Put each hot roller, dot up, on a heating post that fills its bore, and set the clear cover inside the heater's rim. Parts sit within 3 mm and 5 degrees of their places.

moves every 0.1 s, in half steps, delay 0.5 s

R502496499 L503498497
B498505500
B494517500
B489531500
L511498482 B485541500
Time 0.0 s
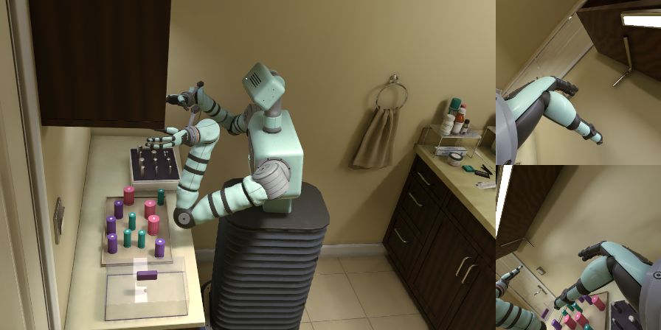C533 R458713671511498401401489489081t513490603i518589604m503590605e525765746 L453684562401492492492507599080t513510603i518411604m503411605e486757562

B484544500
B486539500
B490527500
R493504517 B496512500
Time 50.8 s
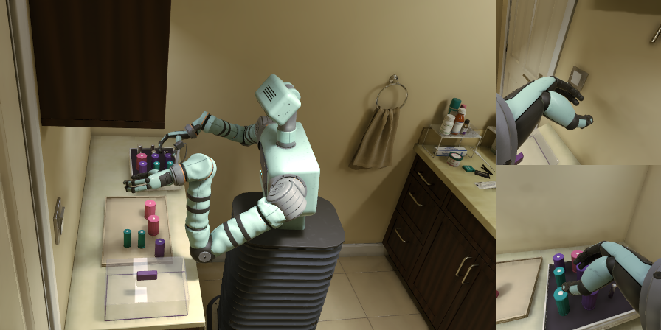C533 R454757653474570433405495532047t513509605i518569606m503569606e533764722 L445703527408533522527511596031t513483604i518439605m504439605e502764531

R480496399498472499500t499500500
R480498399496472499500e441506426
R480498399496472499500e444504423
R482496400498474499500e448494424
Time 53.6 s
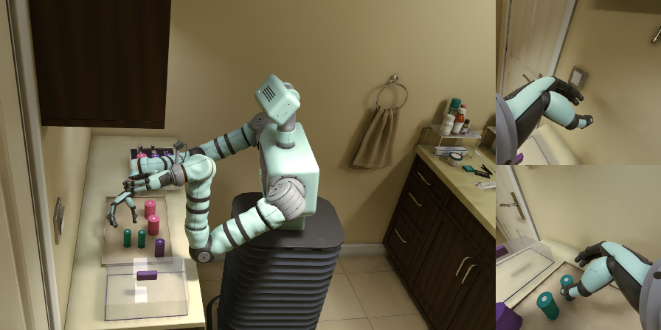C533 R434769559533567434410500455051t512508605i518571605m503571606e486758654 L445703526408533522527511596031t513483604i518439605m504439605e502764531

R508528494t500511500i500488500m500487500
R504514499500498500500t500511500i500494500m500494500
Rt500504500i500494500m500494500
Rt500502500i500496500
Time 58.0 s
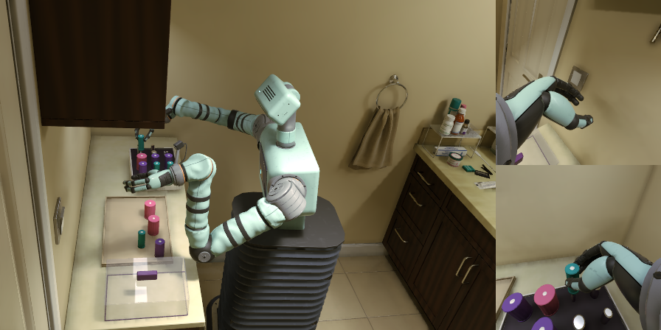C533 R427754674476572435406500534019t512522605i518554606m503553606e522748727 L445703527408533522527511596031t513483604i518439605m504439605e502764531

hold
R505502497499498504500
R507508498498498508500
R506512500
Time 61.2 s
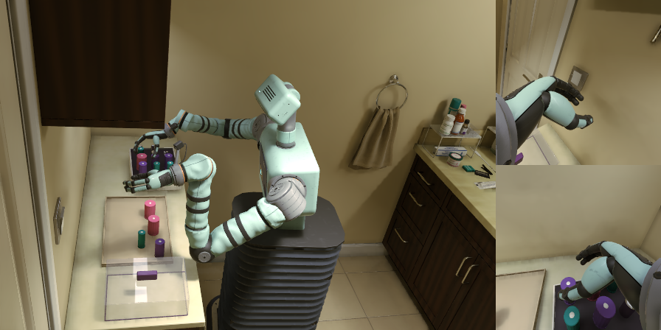C533 R436757644477570433405499530066t512500605i518578605m504579605e513757717 L445703527408533522527511596031t513483604i518439605m504439605e502764531

R532514405500494500500
R529528415
R525538432500496500500
R516542457
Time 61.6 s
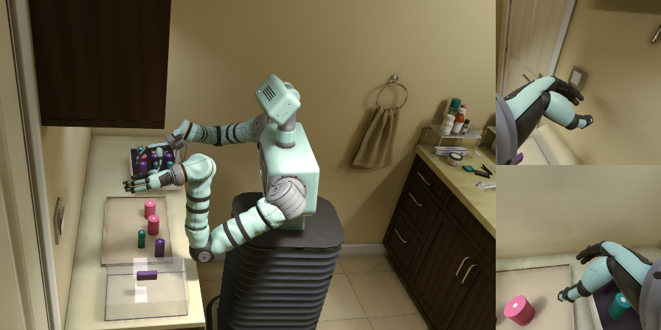C533 R443757621481570432404499527067t512499605i518579605m504579605e503762704 L445703527408533522527511596031t513483604i518439605m504439605e502764531

R510540480
R506524493
R502506499
hold
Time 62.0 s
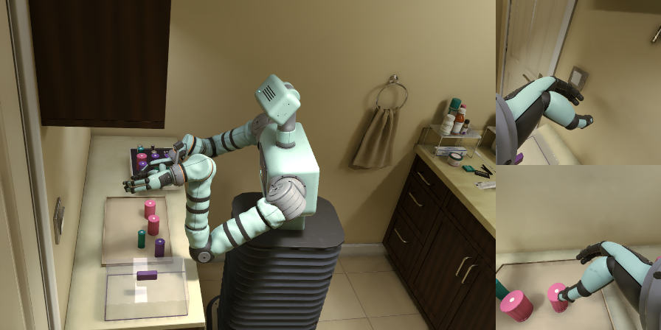C533 R448762604483571431403499524067t512499605i518579605m504579605e499767692 L445703526408533522527511596031t513483604i518439605m504439605e502764531

hold
hold
hold
R501496502
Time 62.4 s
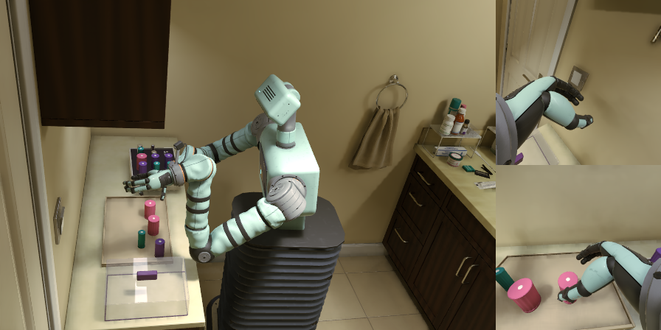C533 R450769600483571431403499523067t512499605i518579605m504579605e502772688 L445703527408533522527511596031t513483604i518439605m504439605e502764531

hold
R503498503
hold
R502496501
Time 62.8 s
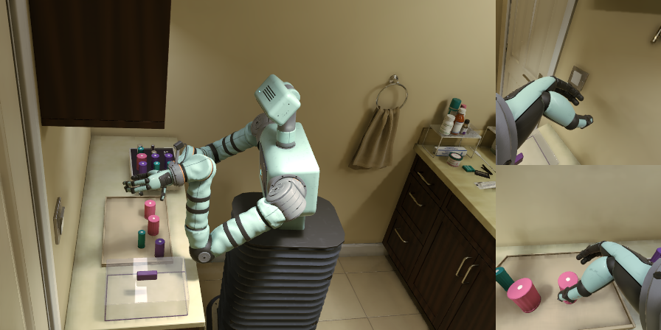C533 R450769600483571431403499523067t512499605i518579605m504579605e502772688 L445703526408533522527511596031t513483604i518439605m504439605e502764531

hold
R500508494t500504499i500493500m500494500
R499530481501500498500t500509499i500487500m500489500
R499540479t500510500i500486500m500488500
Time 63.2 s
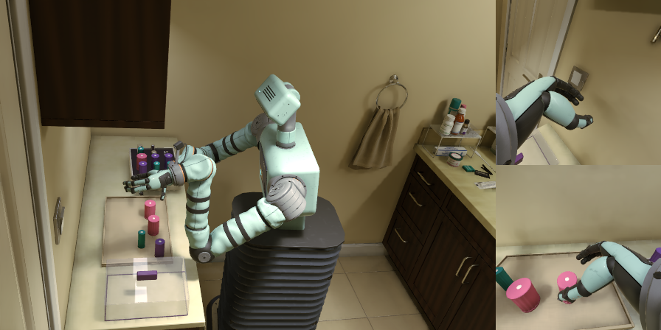C533 R450769600483571431403499523067t512499605i518579605m504579605e502772688 L445703526408533522527511596031t513483604i518439605m504439605e502764531

R501534488t500512500i500487500m500488500
R503522497t500512500i500495500m500490500
Ri500496500m500495500
Rt500498500i499500500
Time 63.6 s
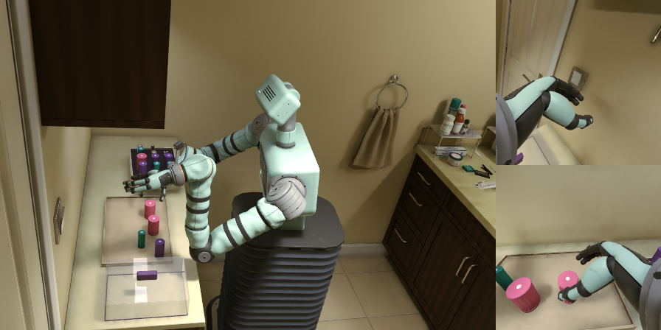C533 R449773598484571431403500523057t512503604i518573605m504574605e503773687 L445703527408533522527511596031t513483604i518439605m504439605e502764531

Rt500501500i499497500
Rt500506499i499494499m500498499
Rt501510499i500493499m500497499
R502486501
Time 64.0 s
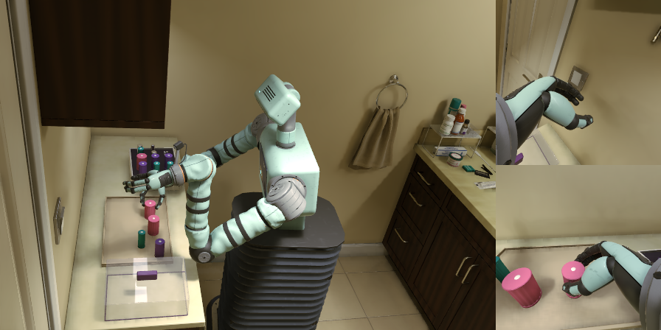C533 R449778596484571431403500523036t513514605i518563605m504563605e504775686 L445703526408533522527511596031t513483604i518439605m504439605e502764531

R502464501t501511498i500492498m500495499
R501436502e472476495
R500410506e461464491
R494402521500504500500t500511498i500492499e460462493
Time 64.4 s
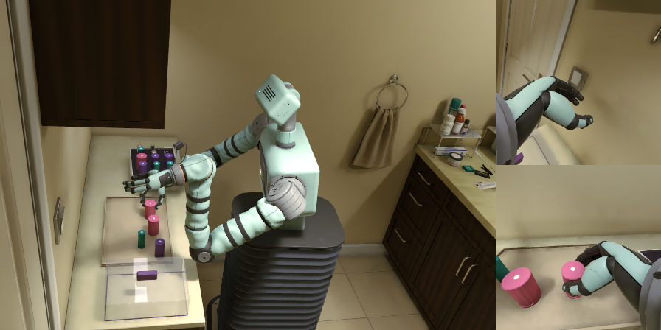C533 R449778596484571431403500523035t513514604i518561605m504562605e505775686 L445703526408533522527511596031t513483604i518439605m504439605e502764531

R488408544500510500500e467462506
R484426568500516500500e481466526
R478450587502520501500
R476472597502522499500
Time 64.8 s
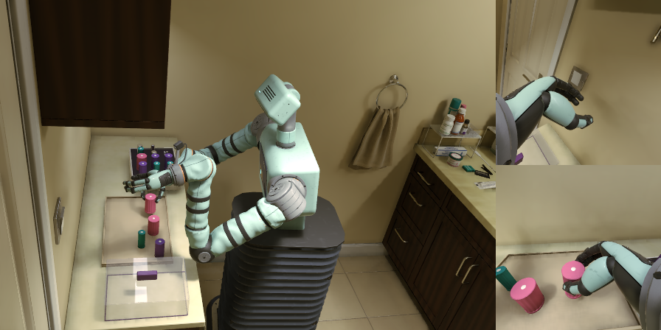C533 R449766597484571431403500523034t513514604i518560605m503561605e499770685 L445703526408533522527511596031t513483604i518439605m504439605e503764531

R474486603501524498500
R472494604502524501500
R472498602502526501500
R474500603502528499500
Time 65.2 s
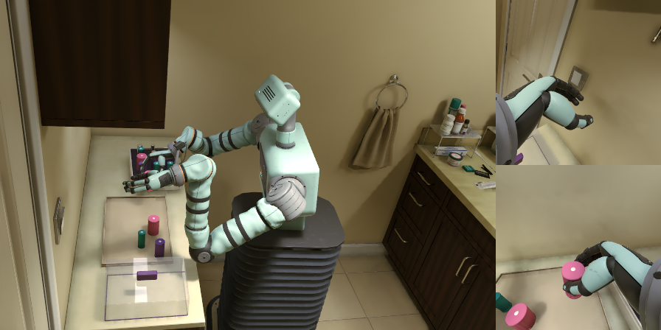C533 R445751609478571433405500532034t512514604i518560605m503561605e495764687 L445703526408533522527511596031t513483604i518439605m504439605e502764531

R474498603502528499500
R472498602502526499500
R473498600502524501500
R473498600502524501500
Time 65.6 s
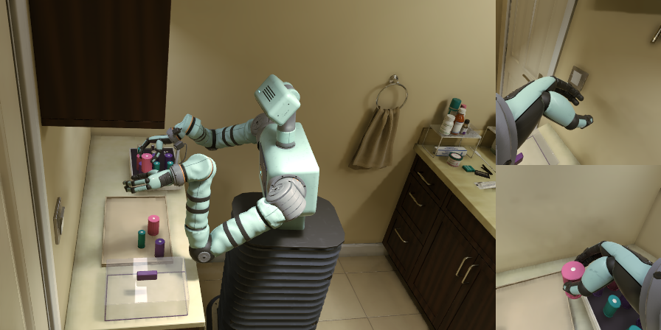C533 R438749634465572439413501550034t512514604i518560605m503561605e502761703 L445703527408533522527511596031t513483604i518439605m504439605e502764531

R472498602502522501500
R473502598502518501500
R477506591502516501500
R483512572502512501500
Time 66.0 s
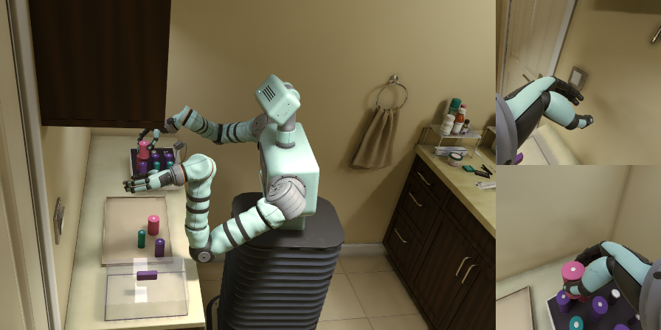C533 R432749658455572448425501566034t512514604i518560605m503561605e509759713 L445703527408533522527511596031t513483604i518439605m504439605e502764531

R488522544
R494520521
R500508506
hold
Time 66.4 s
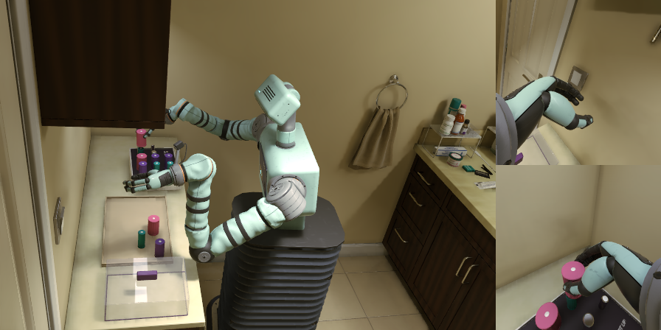C533 R425750680449573455435501576034t512514604i518560605m503561605e516757719 L445703527408533522527511596031t513483604i518439605m504439605e502764531

Rt502511498
hold
hold
hold
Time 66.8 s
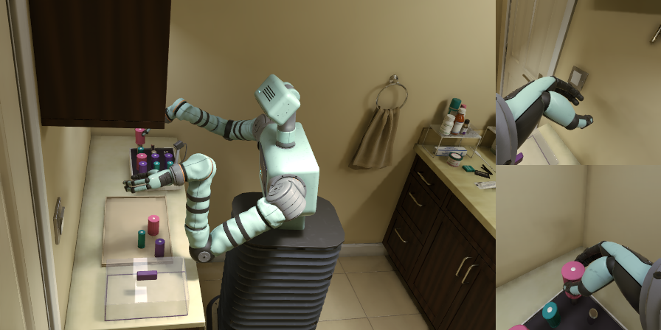C533 R423754687447573457436500577034t512514604i518560605m503561605e519758720 L445703527408533522527511596031t513483604i518439605m504439605e502764531

R503496497
hold
R503496497
hold
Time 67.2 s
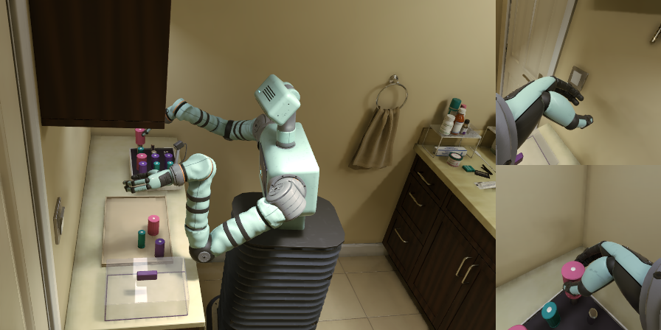C533 R423754687447573457437500577034t513514604i518560605m503561605e519758720 L445703527408533522527511596031t513483604i518439605m504439605e502764531

hold
R502502499501500504500
R504508499500500508500
R504512499500500508500
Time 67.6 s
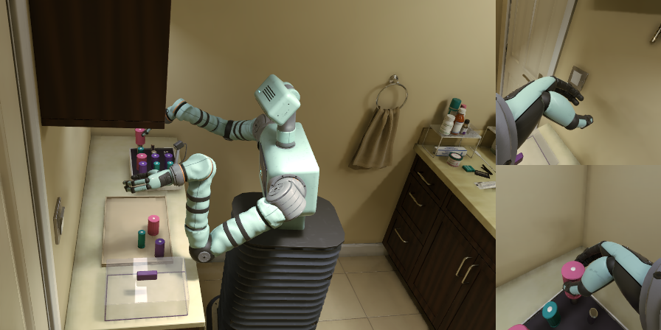C533 R423754686447573457437500577034t513514604i518560605m503561605e519758720 L445703527408533522527511596031t513483604i518439605m504439605e502764531

R502516499
R502522499500500500500
R502528499
R502534499
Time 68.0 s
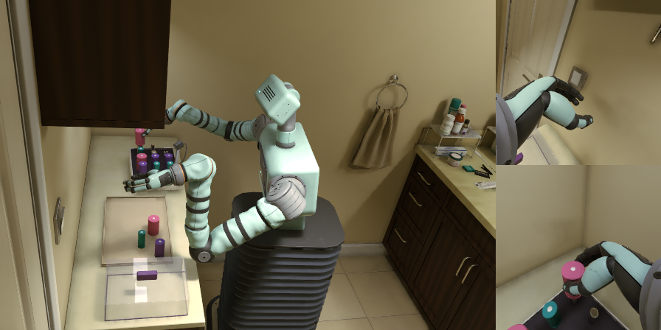C533 R424755686445572457437498577034t513514604i518560605m503561605e520760720 L445703527408533522527511596031t513483604i518439605m504439605e502764531

R502534499
R502528499
R502522499
R502510499
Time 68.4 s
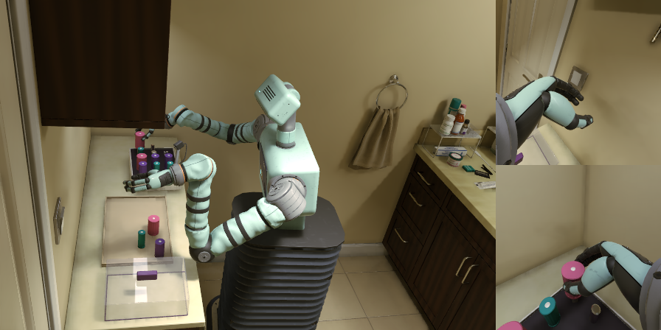C533 R424761686444571457437497577034t513514604i518560605m503561605e523763719 L445703527408533522527511596031t513483604i518439605m504439605e502764531

hold
hold
R502494499t500506500i500496500m500498500
R502492499t499500500i500499500m500499500
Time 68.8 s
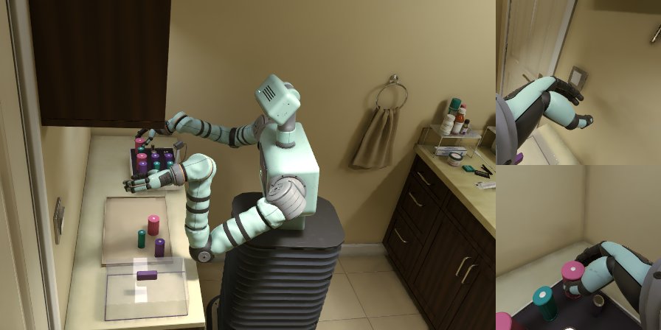C533 R423768686444571457437497577034t513514604i518560605m503561605e526766718 L445703527408533522527511596031t513483604i518439605m504439605e502764531

R502490499t500499500i500501500m500501500
R502486499t500499500i500502500m500502500
R502466499t501498500i500502500m500503500
R504446493t501497500i500503500m500503500
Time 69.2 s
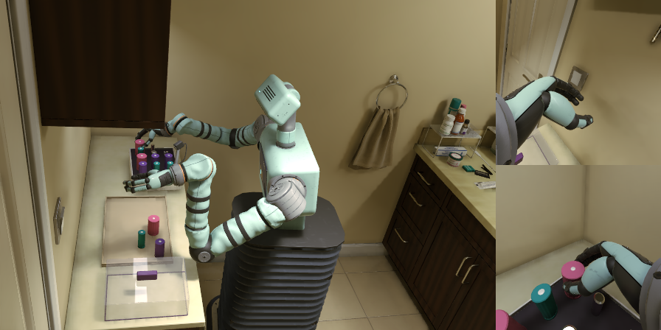C533 R424769686444571457437497577034t513514604i518561606m503561605e526766718 L445703527408533522527511596031t513483604i518439605m504439605e502764531

R514442464500494500500t500492500i500510500m500509500e473478501
R523448432500488500500t500488500i500515500m500513500e469484494
R528464410500486500500t500490500m500512500e468498481
R531482401500482500500t500494500e468508473
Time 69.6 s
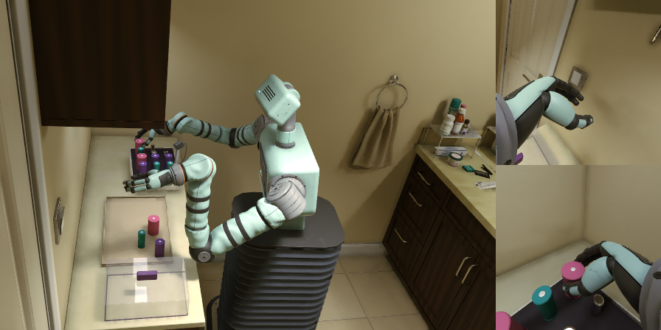C533 R424767687444571457437497577038t512512604i518562606m503563605e525766718 L445703527408533522527511596031t513483604i518439605m504439605e502764531

R532490397498480499500t500498500e469512469
R534496397498478499500i499501500e470512467
R534496397498476499500
R532496399499474498500
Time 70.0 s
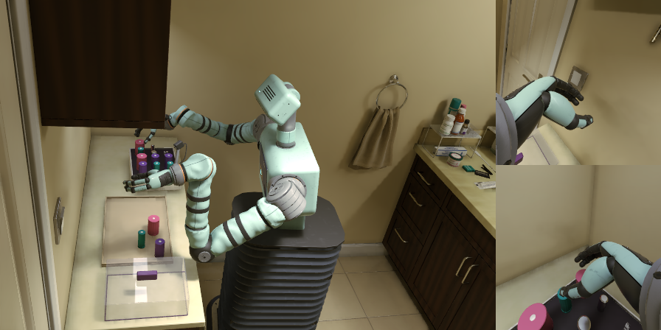C533 R427756676447571454433497574058t513503605i518574606m503574606e520762718 L445703527408533522527511596031t513483604i518439605m504439605e502764531

R532496399499474498500
R532498399498474499500
R534498399500472500500
R534496399500472500500
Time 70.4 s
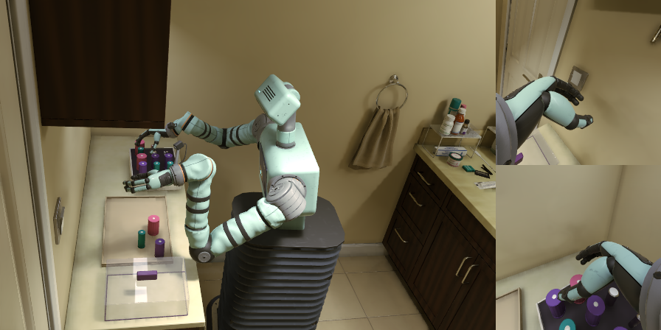C533 R434755653454571446422498563066t513500604i518578606m503578605e513764711 L445703527408533522527511596031t513483604i518439605m504439605e502764531

R532496399498474499500
R532496399498476499500
R532496399498476499500
R532498399498476499500e474496441
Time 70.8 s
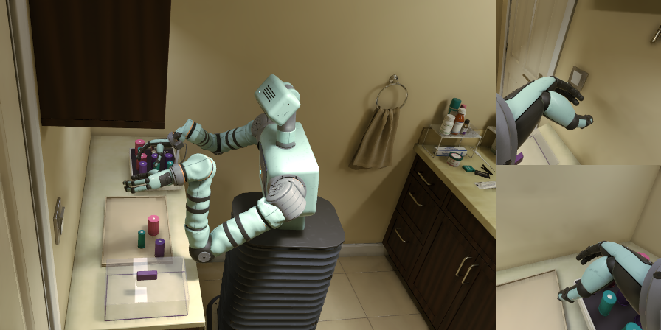C533 R441755627468571437410499544066t513500604i518579606m503578605e504767699 L445703527408533522527511596031t513483604i518439605m504439605e502764531

R534506399498478499500e479498440
R532516405498480499500
R526534420498482499500
R518552441498486499500
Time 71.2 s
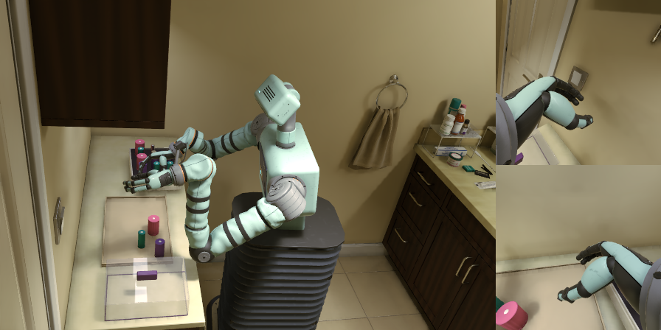C533 R448755604481571432404499526066t513500604i518579606m503578605e498769685 L445703526408533522527511596031t513483604i518439605m504439605e502764531

R510556470498492499500
R506548493498496499500
R503528503
R501508502
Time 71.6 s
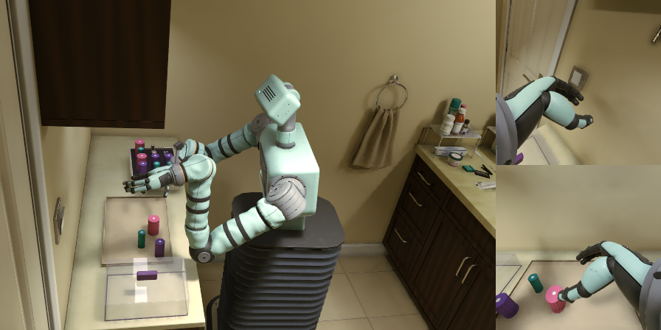C533 R454758585491570429401499513066t513500604i518579606m503578605e494769675 L445703526408533522527511596031t513483604i518439605m504439605e502764531

hold
hold
hold
hold
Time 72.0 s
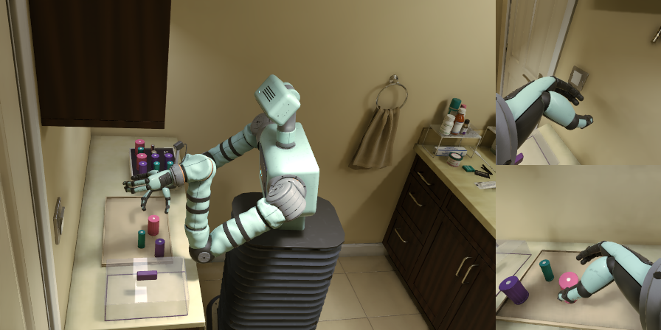C533 R456769579495570429400500507066t513500604i518579606m503578605e499774673 L445703526408533522527511596031t513483604i518439605m504439605e502764531

R501496504
hold
R501498502
hold
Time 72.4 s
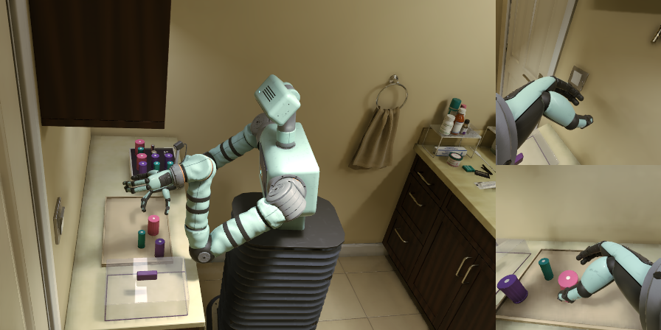C533 R456770579495570428400500507066t513500604i518579606m503578605e499774673 L445703526408533522527511596031t513483604i518439605m504439605e502764531

hold
hold
R501516488t500506500i500497500m500495500e499498498
R500536477t500511500i500491500m500489500e505504491
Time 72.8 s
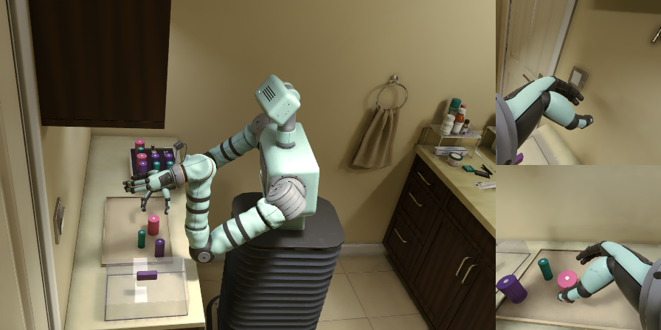C533 R456770579495570428400500507066t513500604i518579606m503578605e499774673 L445703526408533522527511596031t513483604i518439605m504439605e502764531

R500536484t500512500i500490500m500488500
R502528494t500511500i500491500m500488500
R502514499t500511500i500490500m500495500
Rt500504500i500494500m500494500
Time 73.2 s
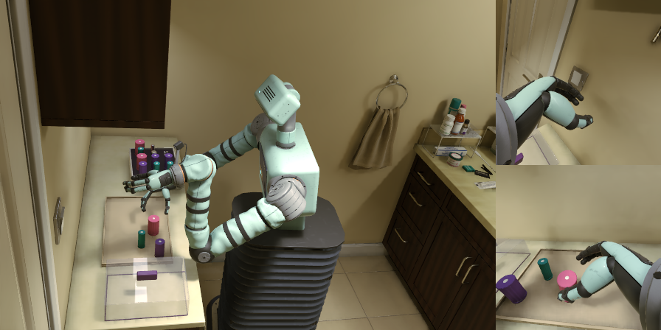C533 R456772578495570428400500507065t513501604i518578606m503577605e499774673 L445703526408533522527511596031t513483604i518439605m504439605e502764531

Rt500499500i500494500m500496500
Rt500501499i500497499m500498499
Rt500507499i500496499m500499499
R501494502t501513498i500495499m500499499
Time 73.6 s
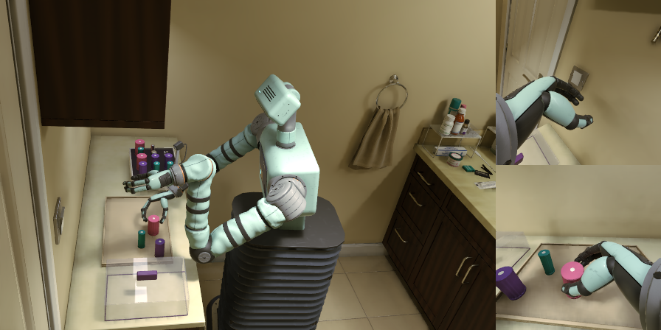C533 R456778576495570428400500507039t513514605i517566606m503564606e501776672 L445703526408533522527511596031t513483604i518439605m504439605e502764531

R501474502m500498499
R502452501t501512498i500493499m500496499
R501426502i500492498m500495499
R501408511e462464486
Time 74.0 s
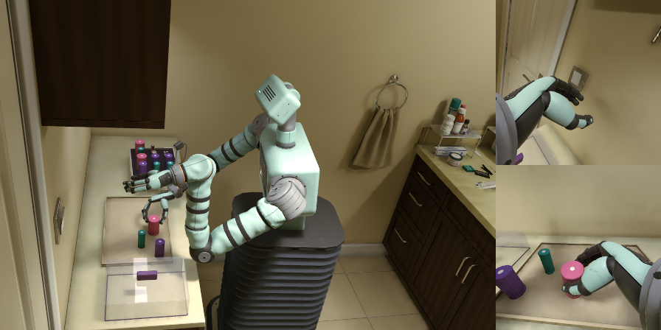C533 R456778576495570428400500507036t513513604i517562605m503562605e501776672 L445703526408533522527511596031t513483604i518439605m504439605e502764531

R498406531502504501500e463460500
R494414554502506501500
R490434576500508500500
R487458594500510500500
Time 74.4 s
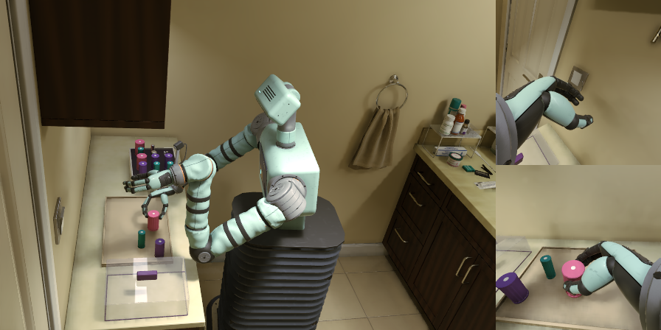C533 R455769576495570428400500507034t513516604i518563605m503563605e498773670 L445703526408533522527511596031t513483604i518439605m504439605e502764531

R487480602502512499500
R486492604502514499500
R484496604502514501500
R484498605502514501500
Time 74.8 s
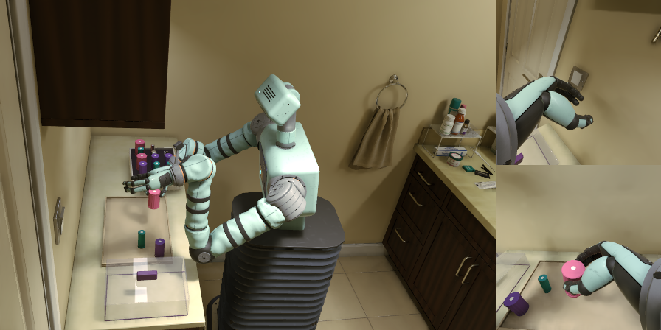C533 R454752585493570429401500510034t513515604i518562605m503562605e493767671 L445703526408533522527511596031t513483604i518439605m504439605e502764531

R486500606502514499500
R486498604502516499500
R484498604502516501500
R484498604502514501500
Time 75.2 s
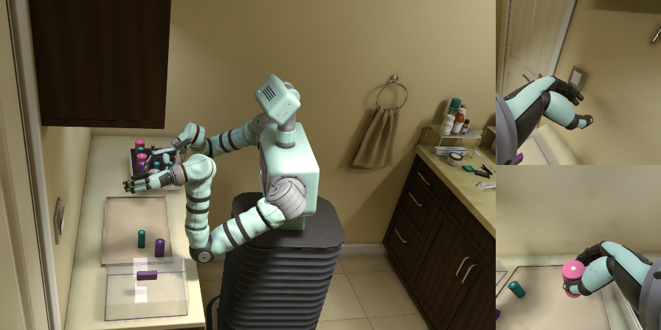C533 R450748610485571431402500521034t513515604i518562605m503562605e497765690 L445703527408533522527511596031t513483604i518439605m504439605e502764531

R486498604502514499500e552494552
R486498604502514499500e551498543
R485498602502512501500
R485500600502510501500
